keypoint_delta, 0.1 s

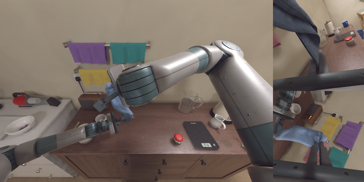R -101 228 361, -40 49 77, -39 -85 34, 7. L -29 515 416, 90 8 44, 38 37 -85, 5. Base. Head 0 35. Camera 801, 0 58 82, 100 0 0

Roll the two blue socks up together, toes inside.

R507502503495495500492505492 L500500500502502496498499503 B500500500 E499500
